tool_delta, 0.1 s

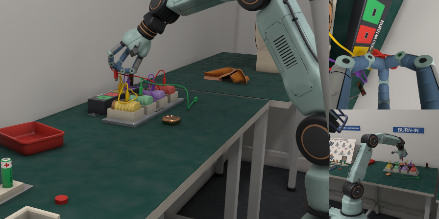R -145 254 1437, -60 77 22, -66 -63 41, 0, tips 0 -5 132, 8 4 133, -8 3 133. Base. Camera 381, 1 26 97, 100 -3 0

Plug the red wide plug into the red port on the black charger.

R506493521497500501521t500518484i474486472m525487473 B500500500
